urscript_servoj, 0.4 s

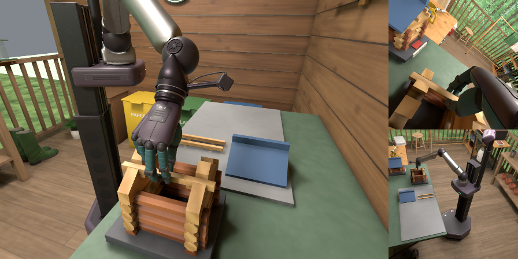R joints 72 59 14 66 118 -45 -90, 282 -646 182, 0 -3 -100, -42 -91 3, 9, tips 15 34 124, 24 57 126, 6 58 125, -10 42 56, -22 41 51. Torso joints 821. Base. Camera 305 -966 438, 9 89 -45, 100 -9 2
servoj([1.2492, 1.0271, 0.2388, 1.1477, 2.0575, -0.7863, -1.5691])
rq_move(231)
set_thumb([0.015, 0.034, 0.124])
set_index([0.024, 0.057, 0.126])
set_middle([0.006, 0.058, 0.125])
set_ring([-0.010, 0.042, 0.056])
set_little([-0.022, 0.041, 0.051])
set_torso([0.821])
set_base([0.000, 0.000, 0.0000])

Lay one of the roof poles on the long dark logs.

servoj([1.2488, 1.0282, 0.2367, 1.1506, 2.0546, -0.7826, -1.5648])
rq_move(205)
set_thumb([0.015, 0.028, 0.124])
set_index([0.024, 0.063, 0.126])
set_middle([0.006, 0.064, 0.125])
set_ring([-0.010, 0.042, 0.057])
set_little([-0.021, 0.041, 0.051])
set_base([0.000, 0.000, 0.0001])
